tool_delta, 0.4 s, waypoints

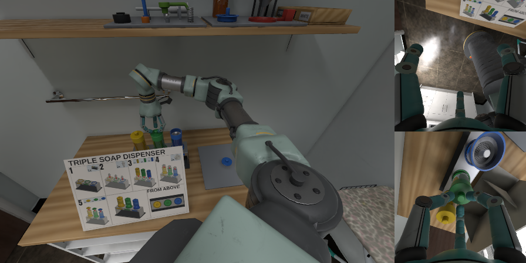R -192 447 524, -1 100 0, 12 0 -99, 26, tips 0 -21 146, 18 10 146, -18 10 147. L -399 211 68, 0 100 0, 65 0 76, 142, tips 0 82 147, 71 -41 147, -71 -41 147. Base. Head -50 41. Camera 694, 0 66 75, 100 0 0

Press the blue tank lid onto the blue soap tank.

R576523477500500500506t500497500i502502500m498502500 L499499500500500500500 B500500500 E500500
